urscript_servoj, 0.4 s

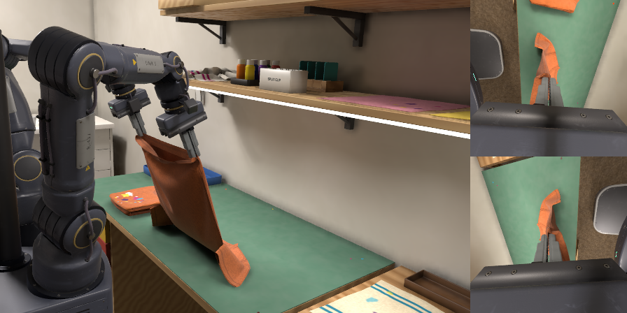R joints -20 -4 12 108 -29 69 -53, 380 -150 362, 37 0 -93, -93 0 -37, 2. L joints -10 -6 19 108 -28 68 -57, 380 164 362, 37 0 -93, 93 0 37, 2. Torso joints 522. Base. Camera -155 -1041 615, 58 78 -24, 81 -59 4
servoj([-0.3455, -0.0644, 0.2061, 1.8809, -0.5079, 1.2071, -0.9283]) # right
rq_move(250) # right
servoj([-0.1725, -0.0961, 0.3247, 1.8919, -0.4843, 1.1902, -0.9885]) # left
rq_move(250) # left
set_torso([0.522])
set_base([0.000, 0.000, 0.0000])

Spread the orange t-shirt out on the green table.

servoj([-0.3731, -0.1413, 0.2417, 1.8099, -0.5091, 1.3096, -0.9392]) # right
rq_move(255) # right
servoj([-0.2090, -0.1649, 0.3683, 1.8217, -0.4795, 1.2876, -0.9823]) # left
rq_move(255) # left
set_base([0.000, 0.000, -0.0001])
